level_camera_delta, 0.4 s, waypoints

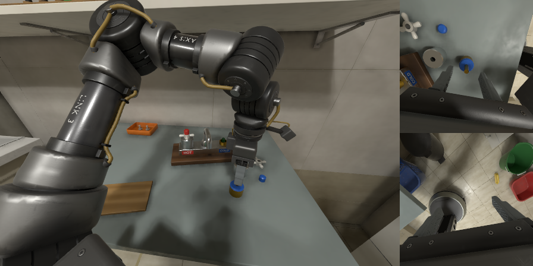R 502 248 18, 0 100 0, 86 0 -51, 110. L 114 280 273, 1 100 0, -37 0 -93, 58. Base. Head 31 29. Camera 366, 0 49 87, 100 0 0

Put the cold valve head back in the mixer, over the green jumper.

R500500500 L499515500500500500500 B500500500 E500500
